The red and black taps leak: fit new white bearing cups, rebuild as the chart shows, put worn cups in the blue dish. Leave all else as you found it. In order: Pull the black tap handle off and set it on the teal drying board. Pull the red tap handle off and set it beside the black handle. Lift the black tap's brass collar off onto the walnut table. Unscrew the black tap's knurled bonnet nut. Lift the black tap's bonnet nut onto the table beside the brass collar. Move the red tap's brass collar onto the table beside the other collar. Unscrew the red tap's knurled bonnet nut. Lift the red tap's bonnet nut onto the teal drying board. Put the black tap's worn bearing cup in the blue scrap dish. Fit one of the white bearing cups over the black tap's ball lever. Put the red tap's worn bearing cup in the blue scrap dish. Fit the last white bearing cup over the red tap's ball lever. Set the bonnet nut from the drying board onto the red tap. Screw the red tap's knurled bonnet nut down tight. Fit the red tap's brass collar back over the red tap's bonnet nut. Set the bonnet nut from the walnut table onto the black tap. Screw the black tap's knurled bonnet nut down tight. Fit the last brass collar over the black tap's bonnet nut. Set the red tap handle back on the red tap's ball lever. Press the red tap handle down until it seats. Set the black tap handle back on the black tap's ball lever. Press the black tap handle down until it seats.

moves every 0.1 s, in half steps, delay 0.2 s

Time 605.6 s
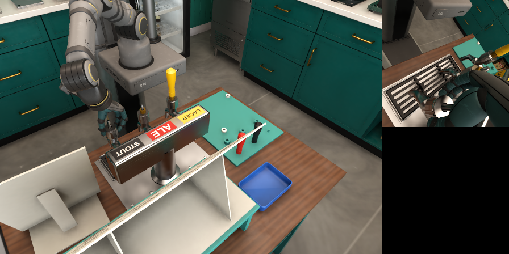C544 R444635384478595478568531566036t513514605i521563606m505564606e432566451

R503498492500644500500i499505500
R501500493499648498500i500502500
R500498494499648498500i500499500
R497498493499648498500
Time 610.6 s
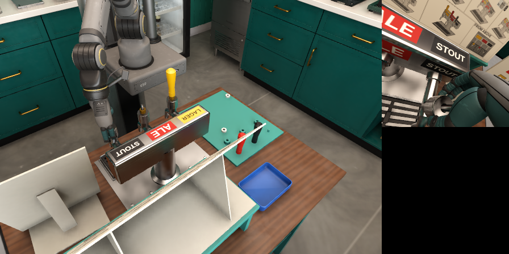C544 R444635384487595528535531412031t514517604i520560605m505561605e441553464

R503498507502352499500
R501500508502352499500
R499500507502350499500
R497500508502350499500
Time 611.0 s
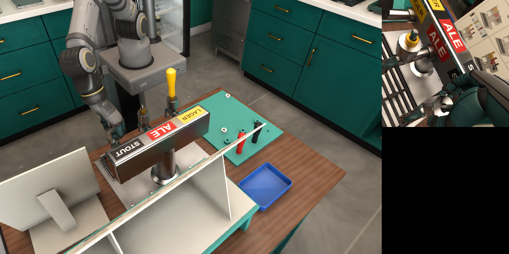C544 R445635384470595510588532464031t514517604i520560605m505561605e435558459

R497498508502350499500
R494500507503352501500
R493498505503360501500t498515496e496534469
R495500504503398501500
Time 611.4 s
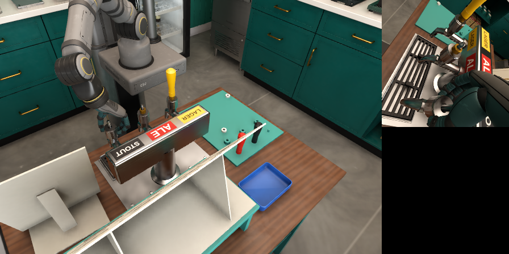C544 R444635384474595483582531548031t513517604i520560605m505561605e432564453

R496500502503440501500
hold
hold
Rt499510498i499494499m500493498
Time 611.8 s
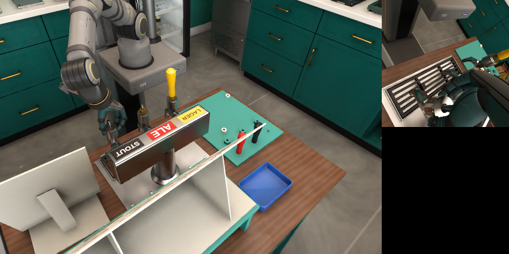C544 R444635385483595474554531579031t512517604i520560605m505561605e432567450

hold
Rt500508499i500495499m500495499
R499498498498504501500t500503500i500498500m500498500
R501498497498510501500t500499500i500501500m500501500
R501500497500526500500
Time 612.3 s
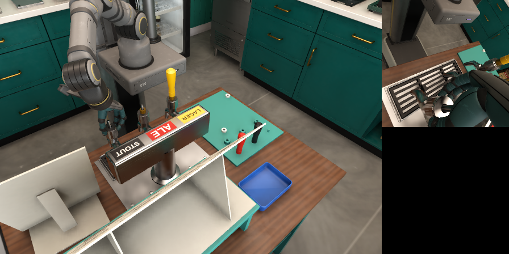C544 R444635385484595474552531580032t512516604i520560605m505561605e432567450

R501500497500548500500t500498500i500502500m500502500
R503500497500582500500t500498500i500502500m500502500
R504500494500612500500t500495500i499506500m500505500
R504500494500634500500t501496500i499506500
